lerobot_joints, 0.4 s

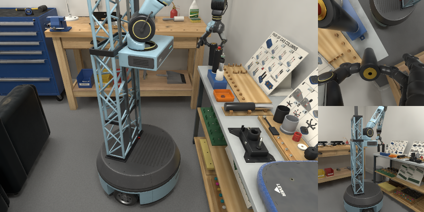R joints -19 34 41 120 -35 39 -80, 402 440 933, 0 1 -100, -96 29 0, 43, tips 0 -37 161, 30 94 176, 0 29 159, -30 94 176. Torso joints 509. Base. Camera 493 -1124 1450, -24 80 -55, 96 29 1
{"j1.pos": -18.9, "j2.pos": 33.7, "j3.pos": 40.8, "j4.pos": 119.6, "j5.pos": -35.3, "j6.pos": 38.7, "j7.pos": -80.0, "grip.pos": 28, "thumb_x.pos": 0.0, "thumb_y.pos": -37.4, "thumb_z.pos": 160.8, "index_x.pos": 30.3, "index_y.pos": 93.9, "index_z.pos": 175.9, "middle_x.pos": 0.0, "middle_y.pos": 28.8, "middle_z.pos": 158.9, "ring_x.pos": -30.3, "ring_y.pos": 94.3, "ring_z.pos": 176.1, "t1.pos": 509.0, "forward.pos": 0.0, "left.pos": 0.0, "turn_left.pos": 0.0}

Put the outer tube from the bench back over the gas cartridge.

{"j1.pos": -9.2, "j2.pos": 24.6, "j3.pos": 49.6, "j4.pos": 118.2, "j5.pos": -25.2, "j6.pos": 47.8, "j7.pos": -89.9, "grip.pos": 18, "thumb_x.pos": 0.0, "thumb_y.pos": -24.4, "thumb_z.pos": 155.5, "index_x.pos": 30.3, "index_y.pos": 94.0, "index_z.pos": 175.8, "middle_x.pos": 0.0, "middle_y.pos": 9.1, "middle_z.pos": 150.1, "ring_x.pos": -30.3, "ring_y.pos": 94.2, "ring_z.pos": 176.2, "t1.pos": 509.1, "forward.pos": 0.0, "left.pos": -0.1, "turn_left.pos": 0.0}
